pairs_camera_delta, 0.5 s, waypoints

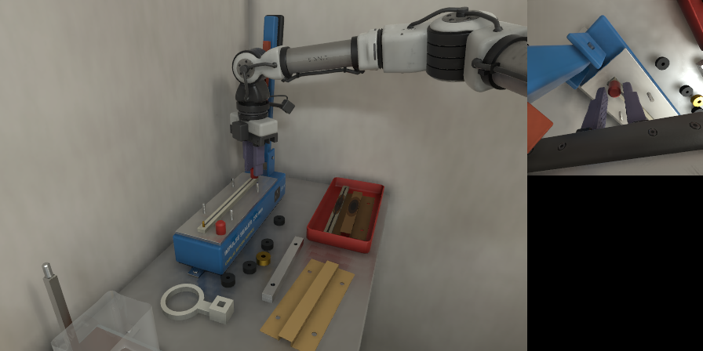R -23 -18 795, 0 90 44, 63 34 -70, 24. Base. Camera 428, 0 -90 -43

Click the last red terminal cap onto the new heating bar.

position x=-14 y=-11 z=-67 rotation rx=-0.3 ry=-7.1 rz=-3.8 | base forward=+0 left=+0 turn_left=+0.0
